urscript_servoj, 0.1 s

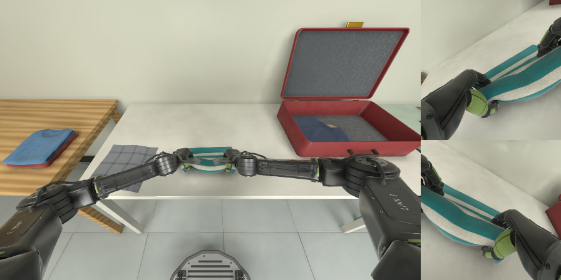R joints 66 35 -100 101 19 -56 97, 518 -74 26, 11 20 -97, 99 -1 11, 50, tips 15 14 125, 21 79 126, 4 79 126, -13 79 122, -27 82 109. L joints 48 38 -75 102 17 -58 77, 520 97 29, 11 -20 -97, -99 1 -12, 33, tips 16 -28 123, 21 -74 125, 4 -78 125, -12 -79 122, -28 -80 110. Torso joints 415. Base. Head 0 46. Camera 104 0 625, 69 0 -72, 0 -100 0
servoj([1.1567, 0.6038, -1.7370, 1.7601, 0.3261, -0.9759, 1.6985]) # right
rq_move(121) # right
set_thumb([0.015, 0.014, 0.125]) # right
set_index([0.021, 0.079, 0.126]) # right
set_middle([0.004, 0.079, 0.126]) # right
set_ring([-0.013, 0.079, 0.122]) # right
set_little([-0.027, 0.082, 0.109]) # right
servoj([0.8379, 0.6598, -1.3098, 1.7813, 0.2997, -1.0070, 1.3517]) # left
rq_move(168) # left
set_thumb([0.016, -0.028, 0.123]) # left
set_index([0.021, -0.074, 0.125]) # left
set_middle([0.004, -0.078, 0.125]) # left
set_ring([-0.012, -0.079, 0.122]) # left
set_little([-0.028, -0.080, 0.110]) # left
set_torso([0.415])
set_base([0.000, 0.000, 0.0000])
set_head([0.0007, 0.8009])

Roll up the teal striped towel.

servoj([1.1670, 0.6058, -1.7436, 1.7687, 0.3266, -0.9798, 1.7049]) # right
rq_move(151) # right
set_thumb([0.015, 0.023, 0.124]) # right
set_index([0.021, 0.074, 0.125]) # right
set_middle([0.004, 0.075, 0.125]) # right
set_ring([-0.013, 0.074, 0.122]) # right
set_little([-0.027, 0.077, 0.109]) # right
servoj([0.8406, 0.6613, -1.3082, 1.7861, 0.3031, -1.0119, 1.3503]) # left
rq_move(251) # left
set_thumb([0.018, -0.052, 0.114]) # left
set_index([0.020, -0.058, 0.121]) # left
set_middle([0.004, -0.065, 0.122]) # left
set_ring([-0.012, -0.069, 0.122]) # left
set_little([-0.028, -0.072, 0.110]) # left
set_head([0.0007, 0.7991])
